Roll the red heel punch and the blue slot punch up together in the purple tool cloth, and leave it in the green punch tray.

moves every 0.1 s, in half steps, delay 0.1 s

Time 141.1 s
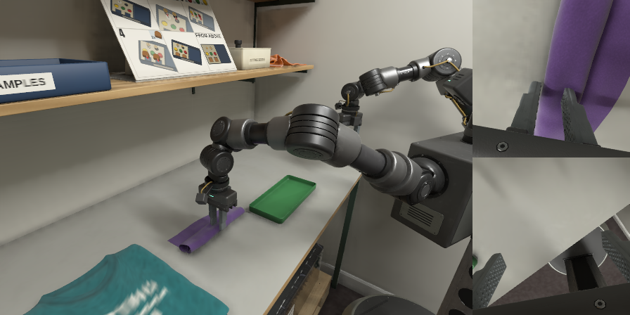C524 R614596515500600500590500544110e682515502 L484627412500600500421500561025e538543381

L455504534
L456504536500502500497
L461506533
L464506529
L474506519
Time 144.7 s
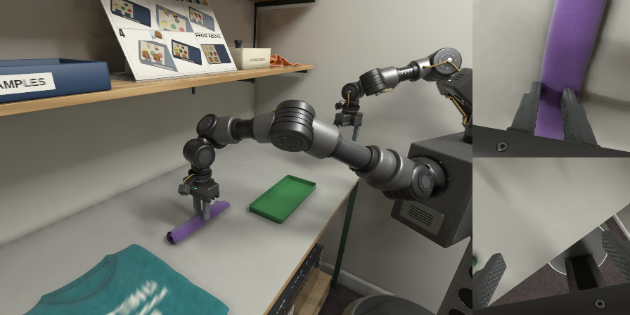C524 R614596515500600500590500544110e682515502 L470627422500600500421500561025e532546402

L451508536
L462506530500500500497
L474506519
L482506512
L489492506503500501500
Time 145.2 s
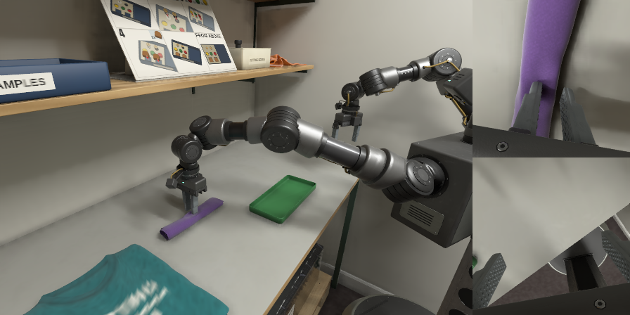C524 R614596515500600500590500544110e682515502 L461627429501600499421501561022e529553420

L496476502503500501540
L515468490501500502540
L533468477501500502540
L531480478500500500535
hold
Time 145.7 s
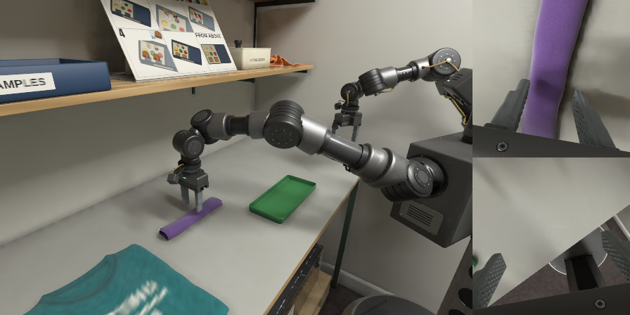C524 R614596515500600500590500544110e682515502 L464622427500600501421500561056e530549417

hold
hold
hold
hold
hold
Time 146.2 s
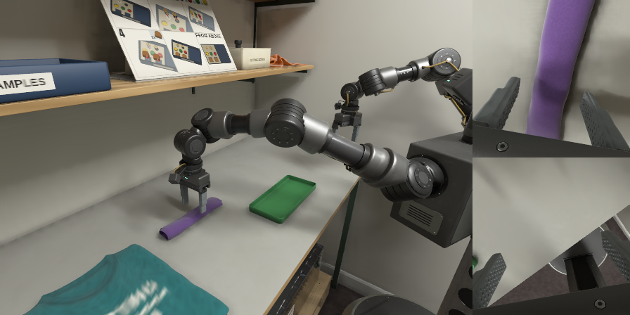C524 R614596515500600500590500544110e682515502 L465621426500600500421500561070e531547415

hold
hold
hold
L498518501501498502503
L495538503501496502500
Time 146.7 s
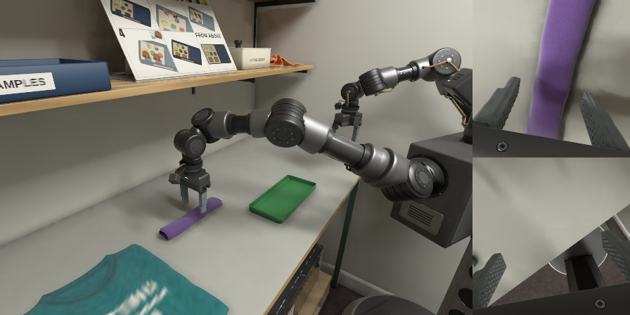C524 R614596515500600500590500544110e682515502 L465621426500600500421500561070e531547415

L495550503
L496548502
L500532500
L502514499
hold
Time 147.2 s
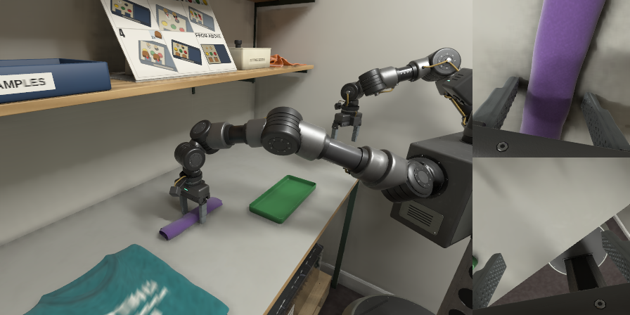C524 R614596515500600500590500544110e682515502 L464632427500600500420500559073e529552413

hold
L500500500500500500461
hold
hold
hold
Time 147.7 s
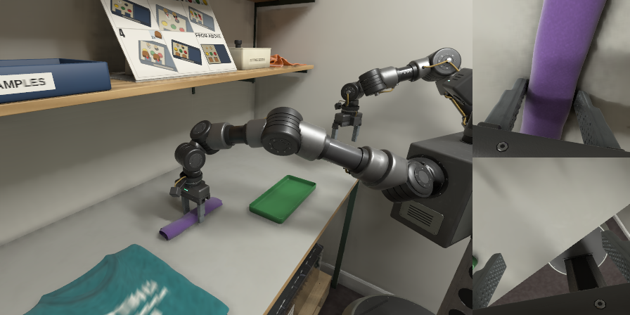C524 R614596515500600500590500544110e682515502 L464632427500600500420500559049e529552413

hold
hold
hold
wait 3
L501502502
hold
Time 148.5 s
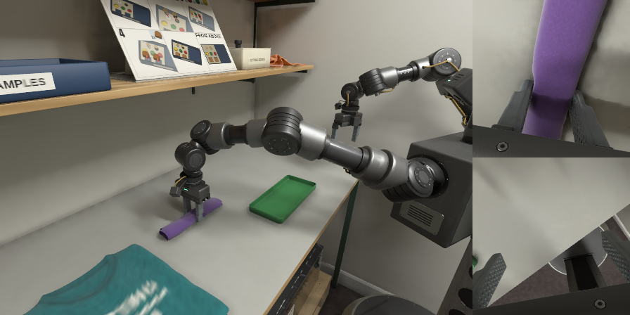C524 R614596515500600500590500544110e682515502 L464632427500600500420500559041e529552413

hold
L500502500
hold
hold
L500494500
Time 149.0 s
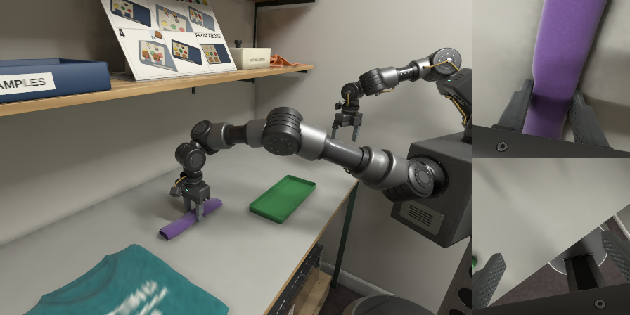C524 R614596515500600500590500544110e682515502 L464632427500600500420500559041e529552413

L504482498
L516456491
L532430484
L558418477
L579418473
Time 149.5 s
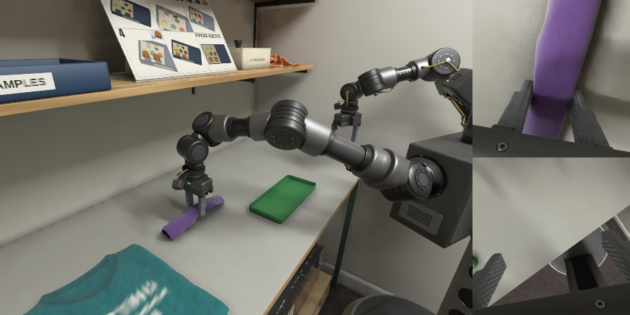C524 R613596515500600500590500544110e682516502 L468623425500600500420500559041e531547410

L591426470e554428411
L593434474e559434420
L594446492e561438437
L595456514e555450451
L594472542e540464469
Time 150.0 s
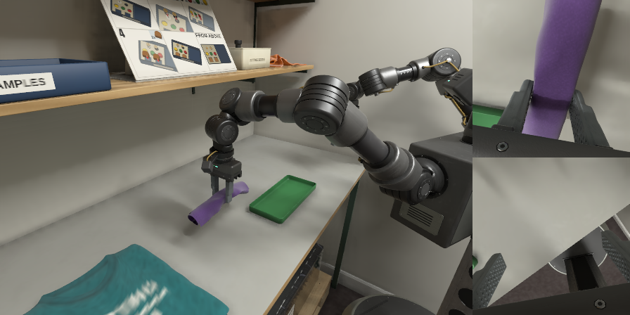C524 R614596515500600500590500544110e682516502 L490608420499600500420499559041e544530390

L595484564
L595492578
L593492581
L593492581501502497500
L593492581
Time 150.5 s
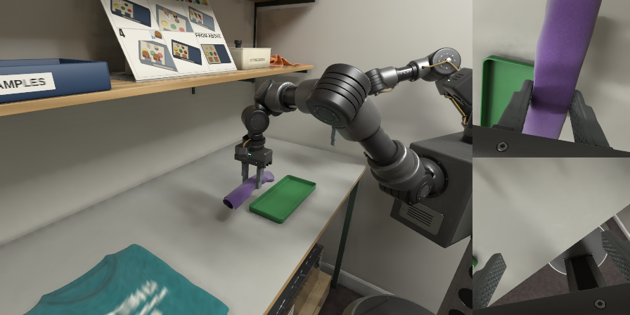C524 R614596515500600500590500544110e682515502 L513605436499600500420500559041e551524385

L595494582502502499500e499492530
L594494583
L594494583
L588494577e499488553
L560496551
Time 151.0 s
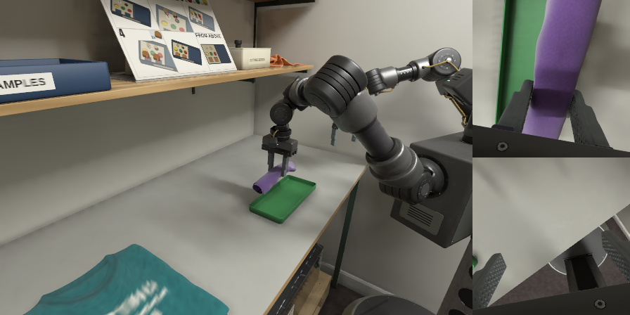C524 R614596515500600500590500544110e682515502 L536604456499600500420499560041e552521394

hold
hold
L500498500
hold
hold
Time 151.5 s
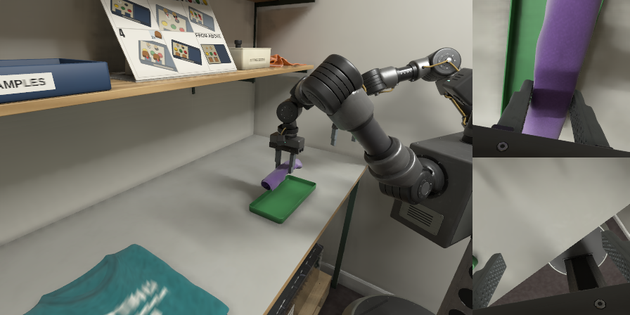C524 R614596515500600500590500544110e682515502 L541604460500600501420500560041e551520398

hold
hold
L500502500
L502534499
L503568501498502501500
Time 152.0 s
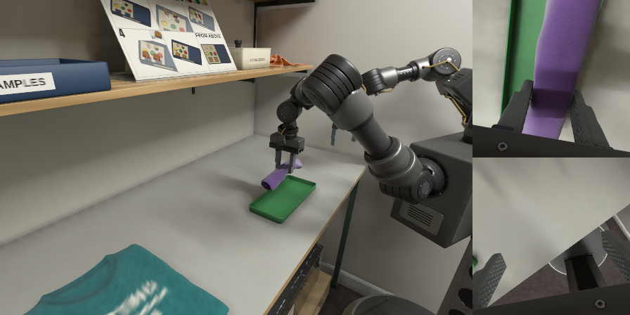C524 R614596515500600500590500544110e682515502 L541605461500600501420500560041e551520399

L502590499
L502590499
L509574495
L516552491
L518532488
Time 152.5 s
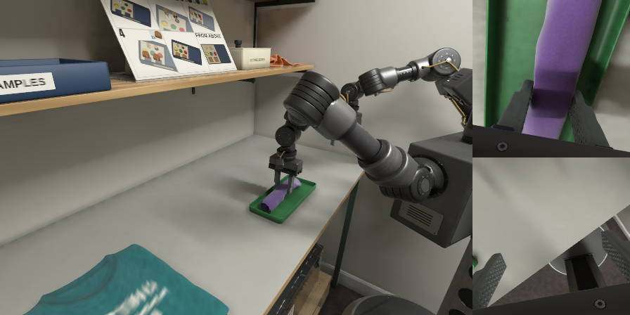C524 R614596515500600500590500544110e682515502 L542626460500600500421500561041e542529403

L517520489
L511512491
L507508496
hold
L502502499499500498500
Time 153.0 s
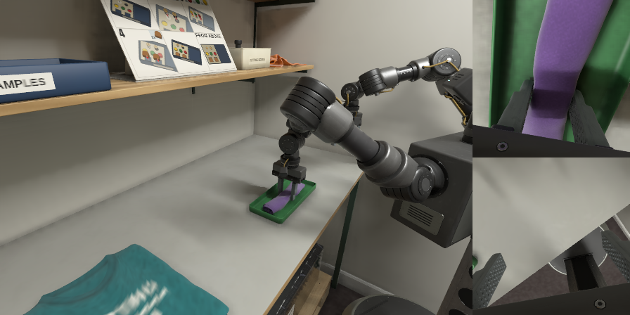C524 R614596515500600500590500544110e682515502 L545630458499600500421499561041e540532403

hold
hold
hold
hold
L500498500500500500500
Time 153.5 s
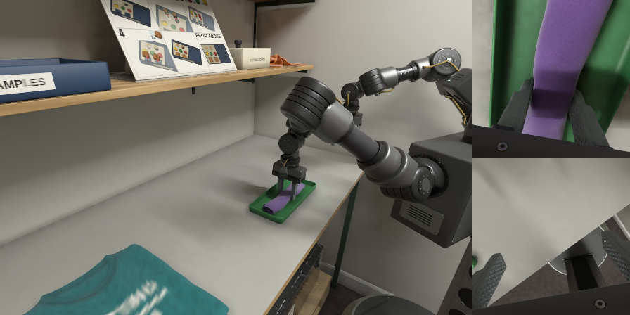C524 R614596515500600500590500544110e682515502 L545630458500600500421500561041e540532403

hold
hold
hold
L500498500
hold
hold
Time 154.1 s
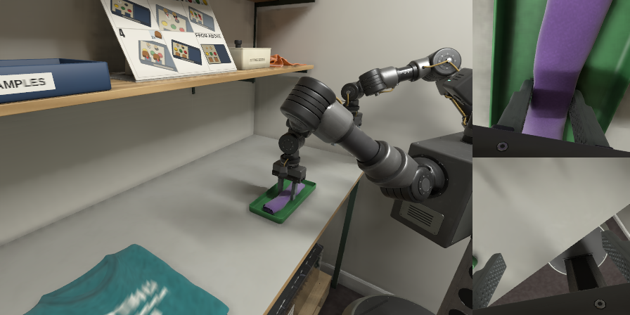C524 R614596515500600500590500544110e682515502 L545630458500600500421500561041e540532403

hold
L500500500500500500517
hold
hold
hold
L502494499
